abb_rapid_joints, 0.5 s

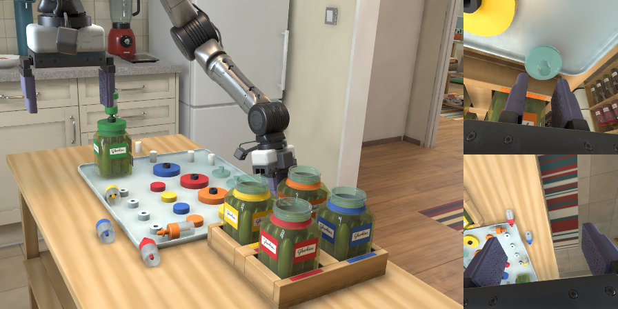R joints 56 11 -70 84 55 -97 65, 518 9 1164, 0 0 -100, 0 -100 0, 94. L joints -9 33 -2 73 36 -49 2, 348 508 873, 28 5 -96, -18 98 0, 32. Torso joints 654. Base. Camera 1250 -140 1330, -82 47 -32, 49 87 4
T_ROB_R: MoveAbsJ [56.4,10.6,-70.2,83.7,55.5,-97.2,65.1], vmax, fine, tool0;
T_ROB_R: g_MoveTo 94.0;
T_ROB_L: MoveAbsJ [-9.4,33.2,-1.8,72.8,35.6,-48.9,1.9], vmax, fine, tool0;
T_ROB_L: g_MoveTo 31.7;
Set_torso [653.9];
Set_base [0.0,0.0,0.0];

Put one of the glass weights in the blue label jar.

T_ROB_L: MoveAbsJ [-8.1,32.9,-3.4,68.5,37.4,-44.8,-2.7], vmax, fine, tool0;
